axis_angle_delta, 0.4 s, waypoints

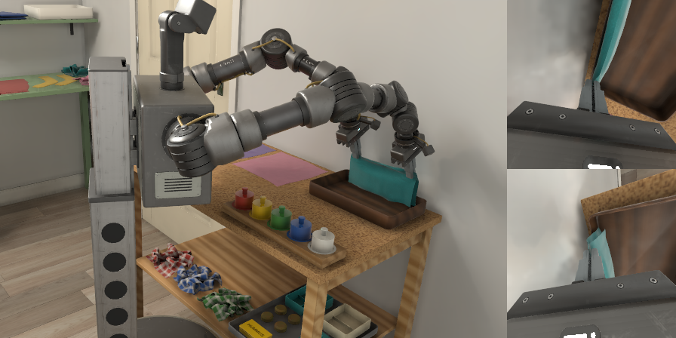R 765 -98 124, 38 19 -91, -81 -41 -42, 2. L 673 86 124, 38 19 -91, -81 -41 -42, 2. Base. Camera -117 -1384 687, 26 89 -36, 96 -26 6

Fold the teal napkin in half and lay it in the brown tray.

right position: -1.6 -0.8 -1.2; rotation: 0.57 -0.72 0.40 0.1; gripper: 0.4
left position: -1.7 -0.8 -1.3; rotation: 0.63 0.30 -0.71 0.7; gripper: 0.4
